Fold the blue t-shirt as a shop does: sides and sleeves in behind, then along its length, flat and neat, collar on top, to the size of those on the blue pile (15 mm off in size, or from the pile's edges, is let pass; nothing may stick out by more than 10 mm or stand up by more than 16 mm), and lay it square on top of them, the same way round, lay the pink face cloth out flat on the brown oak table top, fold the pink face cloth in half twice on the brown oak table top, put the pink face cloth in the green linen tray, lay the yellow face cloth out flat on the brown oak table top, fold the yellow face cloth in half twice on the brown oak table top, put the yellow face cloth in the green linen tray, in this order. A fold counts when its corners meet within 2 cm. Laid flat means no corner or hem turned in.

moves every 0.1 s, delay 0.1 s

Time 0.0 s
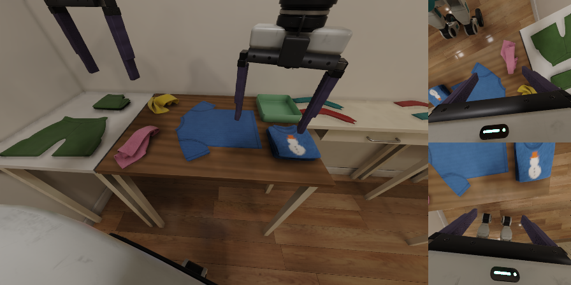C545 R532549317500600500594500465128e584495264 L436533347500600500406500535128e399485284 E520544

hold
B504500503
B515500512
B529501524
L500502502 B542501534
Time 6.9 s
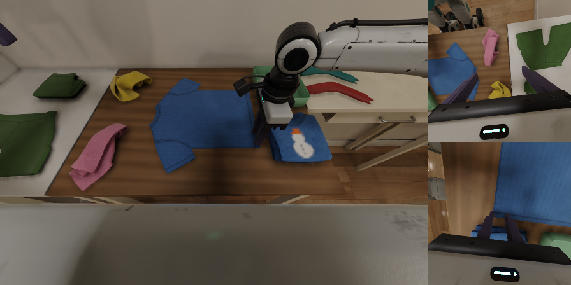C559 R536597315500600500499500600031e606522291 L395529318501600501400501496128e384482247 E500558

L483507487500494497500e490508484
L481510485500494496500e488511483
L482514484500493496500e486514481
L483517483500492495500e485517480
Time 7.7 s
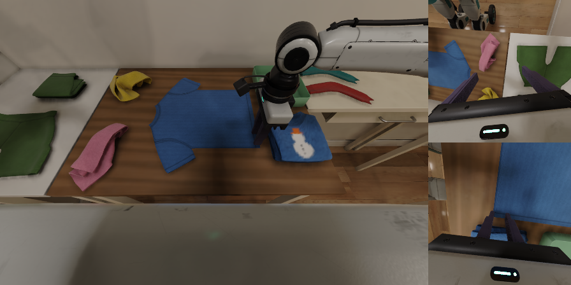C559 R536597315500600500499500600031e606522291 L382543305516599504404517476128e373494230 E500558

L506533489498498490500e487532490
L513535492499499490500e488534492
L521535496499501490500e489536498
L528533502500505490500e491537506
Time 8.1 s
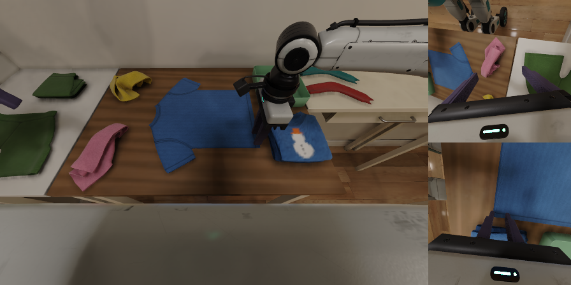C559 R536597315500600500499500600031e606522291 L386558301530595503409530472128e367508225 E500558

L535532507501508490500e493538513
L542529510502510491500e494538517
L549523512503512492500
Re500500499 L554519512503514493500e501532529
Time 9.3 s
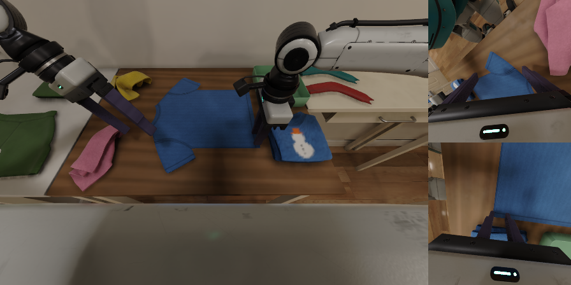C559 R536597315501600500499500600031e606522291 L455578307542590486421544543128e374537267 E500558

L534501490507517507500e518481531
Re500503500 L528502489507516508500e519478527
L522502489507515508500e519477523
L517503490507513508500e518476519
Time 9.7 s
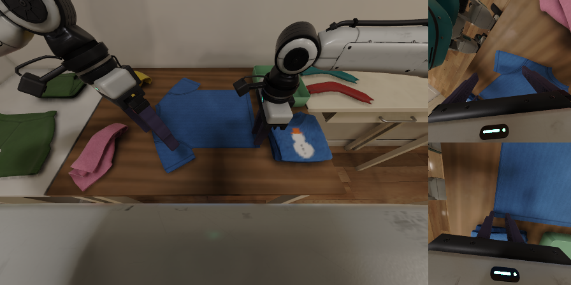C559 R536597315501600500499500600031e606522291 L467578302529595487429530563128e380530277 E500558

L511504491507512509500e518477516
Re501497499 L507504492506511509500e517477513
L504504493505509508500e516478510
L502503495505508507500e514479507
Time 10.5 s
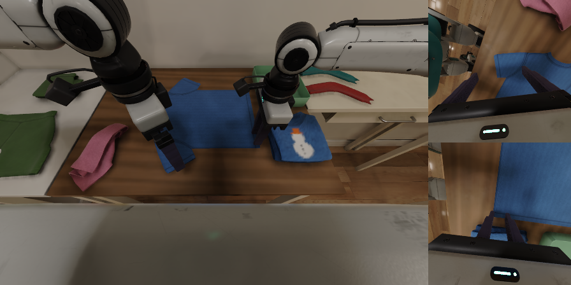C559 R536597315501600500499500600031e606521291 L471582297502600499446502584128e395511288 E500558

L499501499
hold
hold
hold
L500506500500500500481
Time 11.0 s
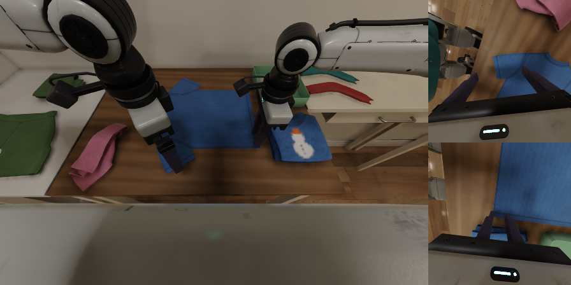C559 R536597315501600500499500600031e606521291 L471582297500600500447500585128e396509288 E500558

L500512500500500500462
L500514500
L500513500500500500460
L500513500500500500460e502504502
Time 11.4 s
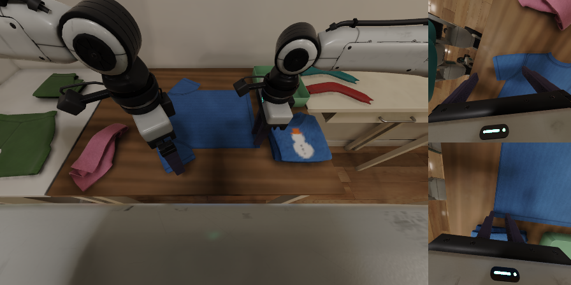C559 R536597315500600500499500600031e606521291 L471587297500600500447500585109e397512289 E500558

L500513500500500500460e502504502
L500513500500500500471e501504502
L500514500500500500473
L500513500
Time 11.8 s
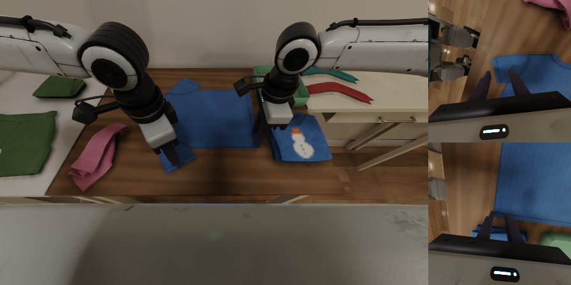C559 R536597315500600500499500600031e606521291 L471592297500600500447500585051e397513290 E500558

L500512500
L500507500
L500502500
hold
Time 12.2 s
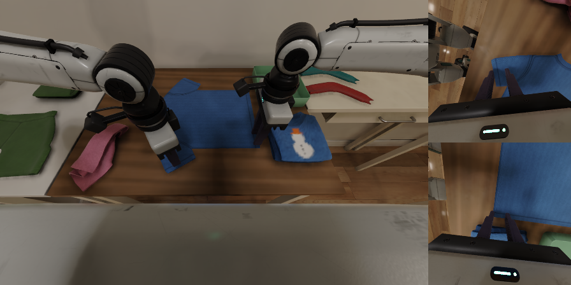C559 R536597315500600500499500600031e606521291 L471597297500600500447500585032e397516291 E500558

hold
R500506500 L500507500
R500513500 L500513500
R500515500 L500515500
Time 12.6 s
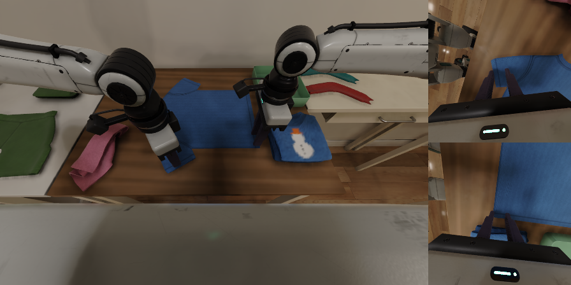C559 R536599315501600500499500600031e606522291 L471599297500600500447500585032e397517291 E500558

R500513500 L500513501
R500508500 L500508500
R500503500
hold
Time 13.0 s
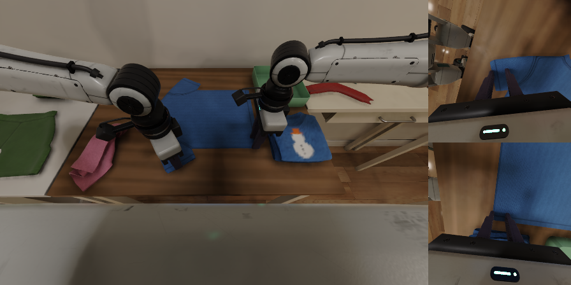C559 R536604315501600500499500600031e606525292 L471604297500600500447500585032e398520292 E500558

hold
R500500500
R500501500 L500501500
R500503500 L500502500
R500504500 L500502500
R500504500 L500502500
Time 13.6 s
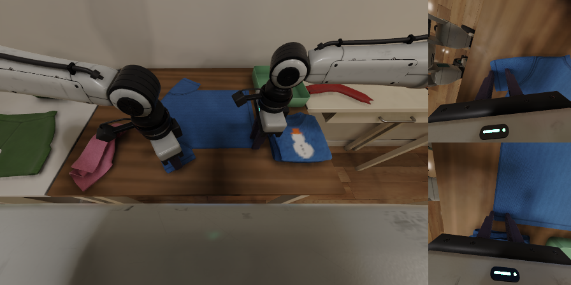C559 R536604315500600500500500600031e606525292 L471604297500600500447500585032e398520292 E500558

L500502500
L500502500
hold
L500502500
L500503500
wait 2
R500503500499500501495 L500502500500500500493
hold
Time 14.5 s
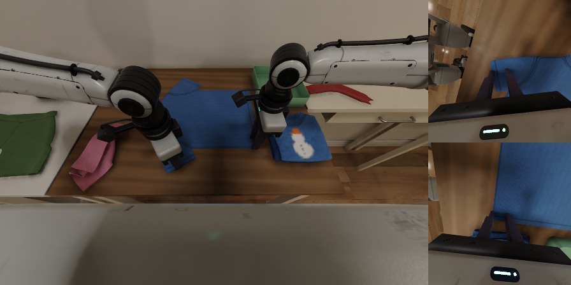C559 R536604315501600501500499600031e606525292 L471604297500600500447500585032e398520292 E500558

R500503500499500500495
R500503500499500500490 L500503500500500500504
hold
R500504499500500500509 L500502500
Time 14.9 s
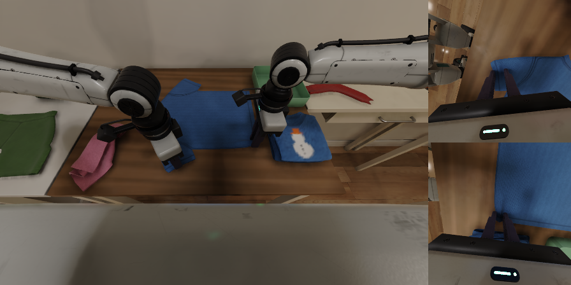C559 R536604316500600500500500600019e606525292 L471604297500600500447500585026e398520292 E500558

L499502500500500500503
R501503498499500500500
L500503500
hold
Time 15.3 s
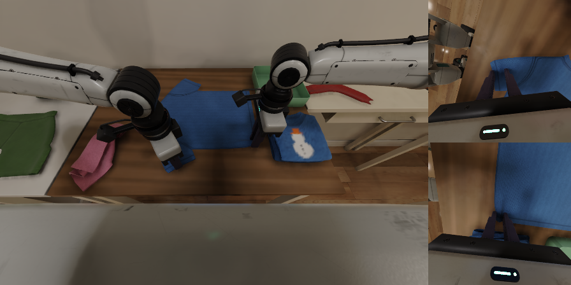C559 R536604315500600501500499600022e606525292 L471604297500600500447500585028e398520292 E500558

hold
hold
R500503501499500500494 L499502500500500500493
L499502501
R500504502500500500490 L499503502
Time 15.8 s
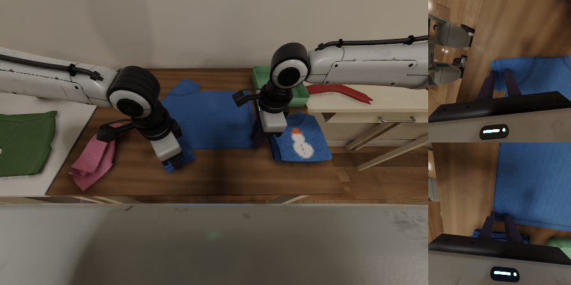C559 R536604315500600500500500600027e606525292 L471604297501600500447500585028e397520292 E500558

R500503502500500500490 L498503502500500501490
R501503502499500500490 L498502502500500501490
R501504502499500500497 L498503502500500500496
R500504502500500500491 L499503502
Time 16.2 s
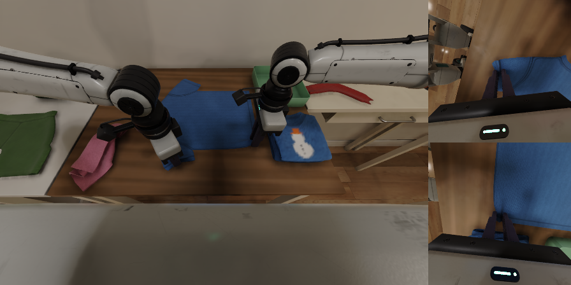C559 R536604316500600500500500600017e606525292 L471604298500600500447500585012e398520292 E500558

R500503502500500500492 L498502502
R500503501 L498503502499501501493
R500504502 L498503502500500501493
R500504502499500500497 L498502502
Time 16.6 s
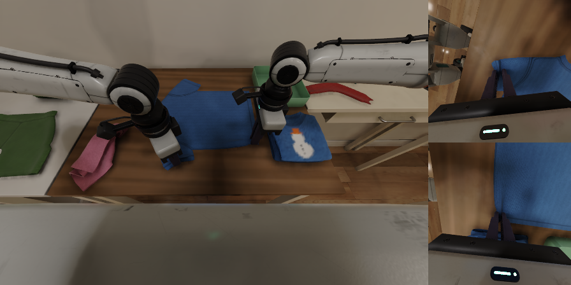C559 R536604317500600500500500600008e606526292 L470604298500600500447500585015e397520292 E500558

R500503502499500500497 L498502503500500500500
R501503503 L499503503500501500495
L499503502500500500500
R500504501 L498502502
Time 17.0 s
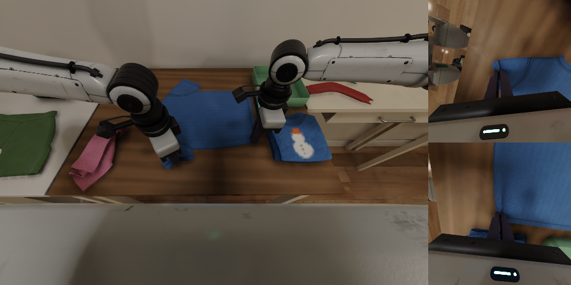C559 R536604318500600500500500600005e606526292 L470604299500600500447500585006e397520291 E500558

R500504502 L498503503
hold
R500503501500500500490
hold
R500504501
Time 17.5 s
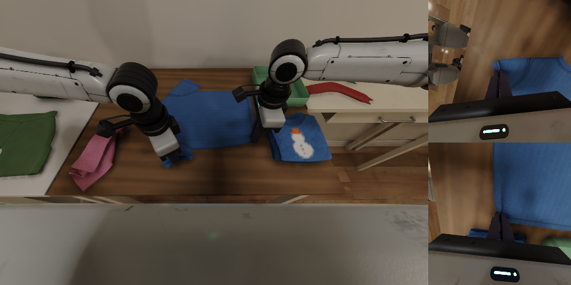C559 R536604318500600500500500600005e605526292 L469604300500600500447500585004e396521291 E500558

hold
hold
L499502501
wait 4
R500500501 L499494504500502500500
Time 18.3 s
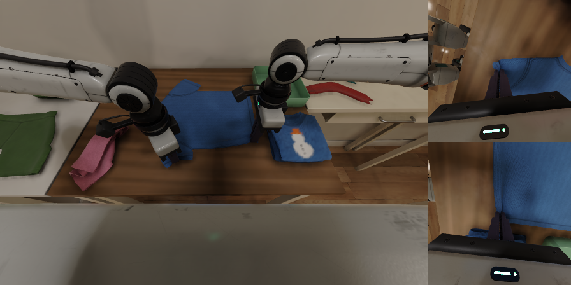C559 R536604318500600500500500600004e605526292 L469604300500600500447500585004e396521291 E500558

R500497502 L499485506500504500500
R500494502 L500481508500505500500
R500492502 L500481510500506501500
R501493503 L500482511500508501500
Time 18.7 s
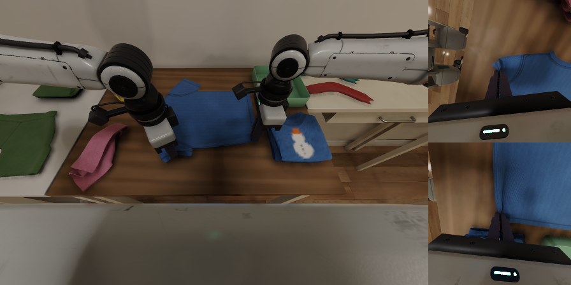C559 R536602319500600500500500600004e605525292 L469598302500600500452500588004e396518290 E500558

R500493503 L500482513500509500500
R500493503 L500484515500510500500
R500494504 L499486517500511500500
R500495504 L500487518500512500500
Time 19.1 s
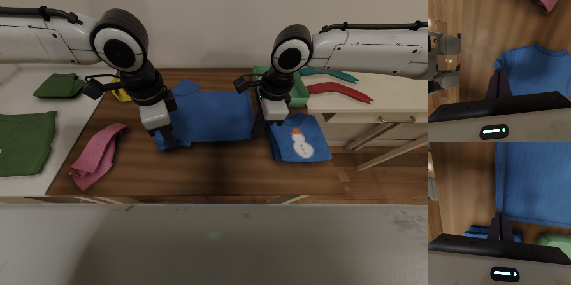C559 R536599320500600500500500600004e605524292 L469590308500600500466500594004e397515290 E500558

R500496504 L500488519500512500500
R500496505 L500490520500513500500
R500497505 L500493521501514500500e506496503
R500498504 L500495521501514500500
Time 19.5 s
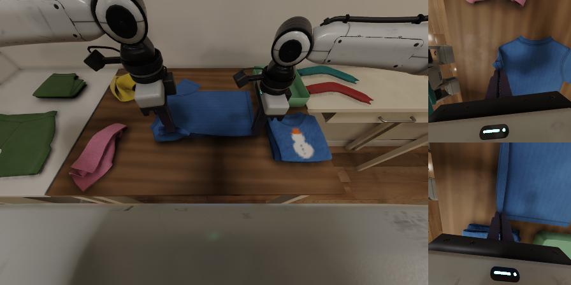C559 R536597322500600500500500600004e604523292 L469585318500600500487500599004e399514291 E500558

R500498504 L500496522501514500500
R500499505 L500499522500515500500
R500500506 L499501522500515500500
R500501505 L500503521501514500500
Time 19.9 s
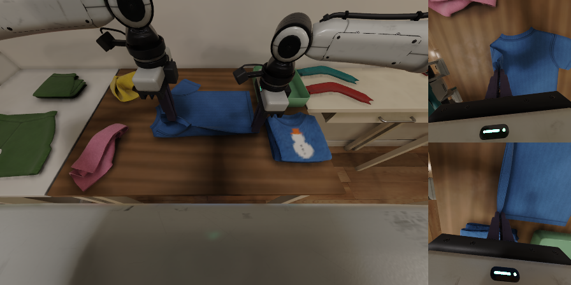C559 R536597324500600500500500600004e604523293 L469584327500600499507501600004e401515293 E500558

R500501504 L500505521501514500500
R500502504 L500507521501513500500
R500503505 L500509519500513500500
R500504504 L500511518501512500500
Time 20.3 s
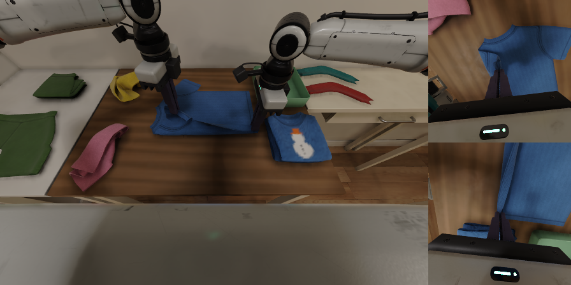C559 R536597327500600500500500600004e603523293 L469587337500600499530501595004e406518296 E500558

R500505504 L500513517501511500500
R500506503 L499514516501510500500
R500506503 L499515514500509500500e507505504
R500506503501500499500 L500517512500508500500
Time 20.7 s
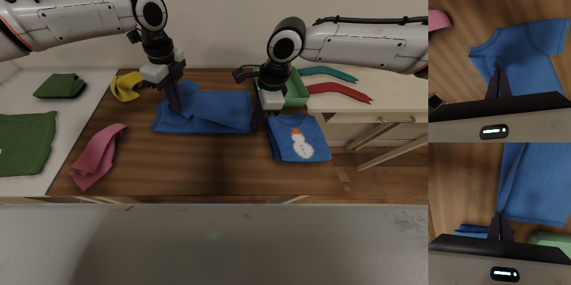C559 R536600328500600500500500600004e602524294 L469593343500600500543500590004e408521298 E500558

R501506502 L501517511501507500500
R500507502 L500519508501506500500
R500507501 L500518506500504500500
R500505501 L499511504500502500500
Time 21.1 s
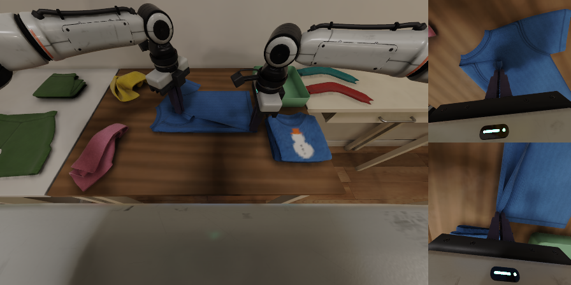C559 R536602329501600500500500600004e602526294 L469601348500600500552500585004e411526300 E500558

hold
L500500500
hold
hold
R500501502500500500510 L502500502500500500510
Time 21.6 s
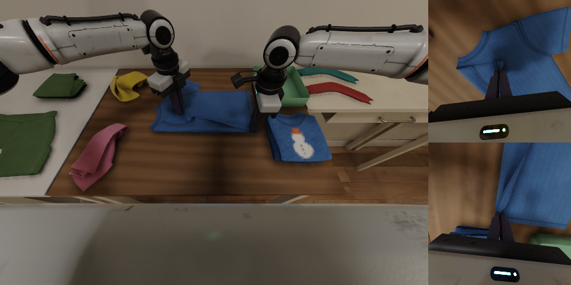C559 R536603329501600500500500600004e602526295 L469602348500600500552500585004e411526300 E500558

R500501505500500500519 L503500504500500500519
R500501506 L503500505
R500501506500500500530 L503500505500500500523
R500500506 L503500505
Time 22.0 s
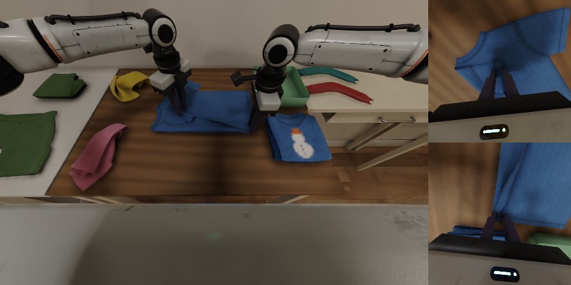C559 R536603331500600500500500600032e601526295 L470602350500600500552500585032e413526301 E500558

R500500506500499500511 L503500505500500500512
R500500506 L503501505
R500500506500500500511 L504501505500500500511
R500499506 L503500505
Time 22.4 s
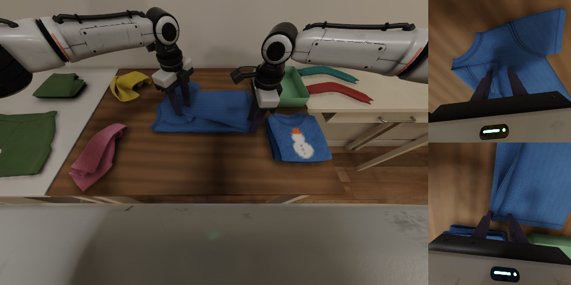C559 R536603334501600500499500600056e600527296 L471602352500600500552500585056e416527302 E500558

R500499506 L503500504
L502500503
hold
hold
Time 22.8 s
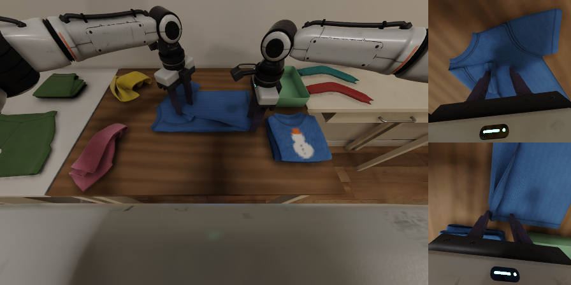C559 R536603335500600500499500600056e599527296 L472602354500600500552500585056e418527302 E500558

hold
R500501503e499496500 L501502503
R500502506 L503504505
R500501509 L504503506
R500501510 L505500508
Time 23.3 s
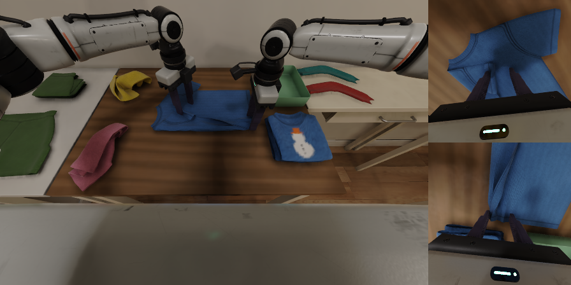C559 R536603337500600500499500600056e598525296 L473603355500600500552500585056e419527303 E500558

R500501510 L505500508
R500500509 L505501508e509499502
R500500509 L505500509e510498502
R500500510 L505500509e512499503
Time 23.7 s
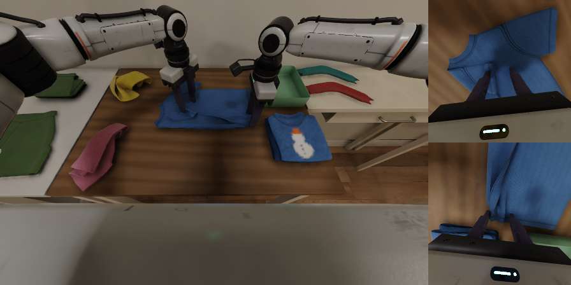C559 R536603341500600500499500600056e596526298 L475603358500600500552500585056e423528304 E500558

R500500510 L505501508
R500500510 L505500508
R500500510 L505500508
R500500510 L505500508
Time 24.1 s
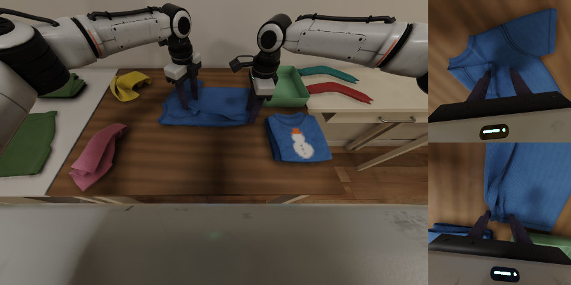C559 R536603346501600500499500600056e594527299 L477603362500600500552500585056e428528305 E500558

R500500510 L505501508
R500500509 L505501508
R500501506
R500501502
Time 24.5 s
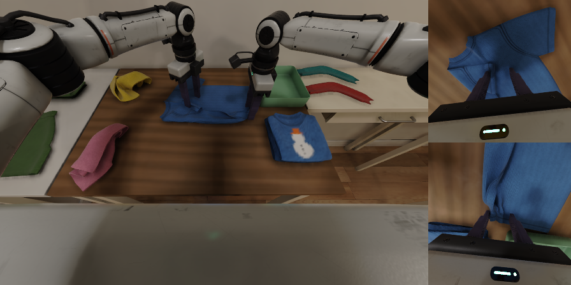C559 R536603350500600500499500600056e591527300 L479603365500600500552500585056e434529306 E500558

hold
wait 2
R500501500
R500502500
R500503500 L501501501
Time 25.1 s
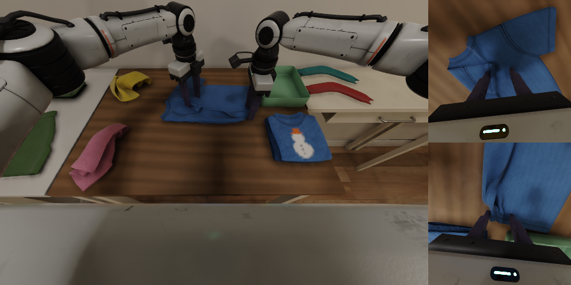C559 R536603350501600500499500600056e591527300 L479603365500600500552500585056e434529306 E500558

R500503499 L500501500
R499503493 L498501494
R499503487 L495501489
R499502485 L493501486
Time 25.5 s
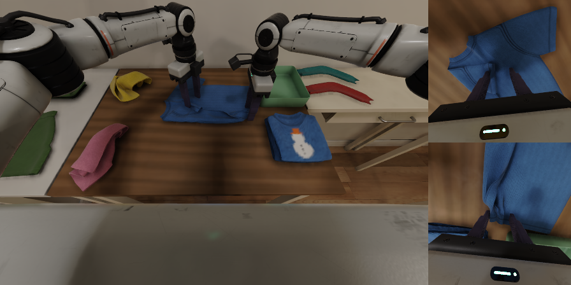C559 R536604349500600500499500600056e591528300 L479603364500600500552500585056e433529306 E500558

R498502484 L493501486
R498502483 L494501486
R499502483 L494501486
R499502483 L493501486
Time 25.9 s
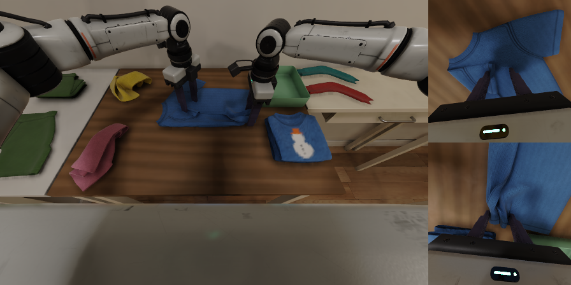C559 R535604342500600501500499600056e595527298 L476603358500600501552500585056e424528304 E500558

R498502484 L493501487
R498502484 L494501487
R499502483 L494501486
R499502483 L493501486
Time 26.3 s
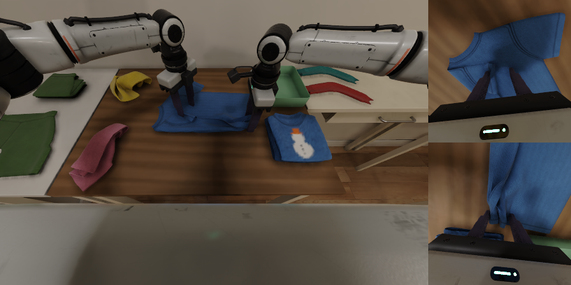C559 R534604336500600501499499600056e598527297 L474603352500600500552500585056e418528302 E500558

R498502483 L493501486
R498502483 L494501487
R499502483 L494501487
R499502483 L494502486
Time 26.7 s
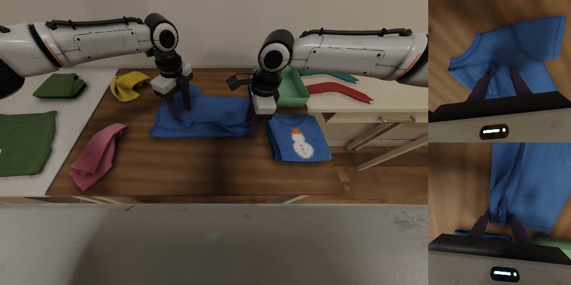C559 R533604328500600501499499600056e601527295 L470603345500600500552500585056e410527300 E500558

R499502484 L494502487
R500502489 L496501492
hold
hold
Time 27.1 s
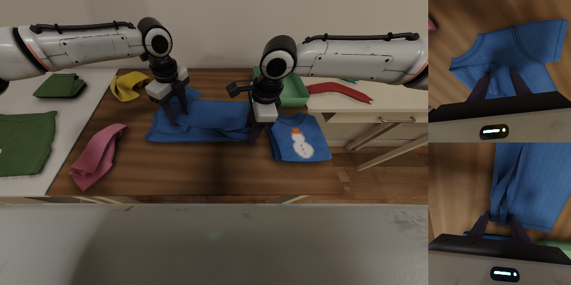C559 R533604323500600501499499600056e602527295 L469603341500600500552500585056e407527298 E500558

hold
hold
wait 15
R501498499 L499497499
R501493499 L499493498
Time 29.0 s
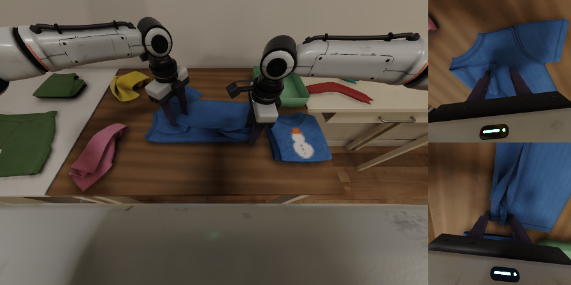C559 R533604323500600501499499600056e602527294 L468603341500600500552500585056e407527298 E500558

R500490500 L499490498
R500489500 L499488498
R502484499 L499485498
R504480498 L499481498
